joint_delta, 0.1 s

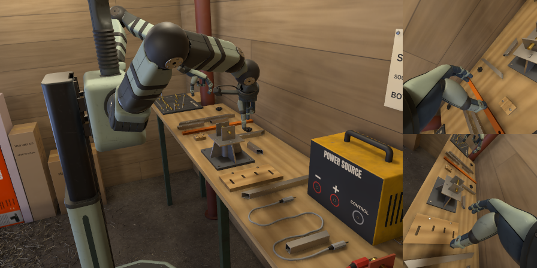R joints 166 48 17 120 21 -32 -76, 429 -212 222, 0 0 -100, 50 87 0, 77, tips 12 -5 104, 20 84 105, 5 84 105, -8 34 55. L joints 170 35 25 135 39 -2 -11, 430 208 222, 1 -1 -100, -100 6 -1, 60, tips 12 -3 105, 20 -76 105, 5 -76 105, -8 -34 56. Torso joints 728. Base. Camera -7 -1084 572, 29 88 -37, 94 -33 -6

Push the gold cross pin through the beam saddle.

done
